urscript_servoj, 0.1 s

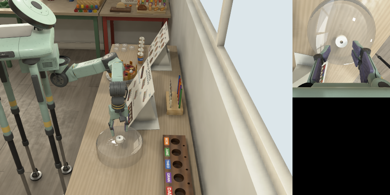R joints 21 112 89 76 68 96 -14, 500 -510 142, 0 1 -100, -100 -9 0, 58. Torso joints 601. Base. Camera 369 -1531 1045, 21 80 -57, 97 -24 2
servoj([0.3740, 1.9632, 1.5592, 1.3251, 1.1855, 1.6818, -0.2380])
rq_move(131)
set_torso([0.601])
set_base([0.000, 0.000, 0.0000])

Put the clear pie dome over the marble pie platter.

servoj([0.4015, 1.9617, 1.5667, 1.2928, 1.1960, 1.6769, -0.2313])
set_base([0.000, 0.000, 0.0001])
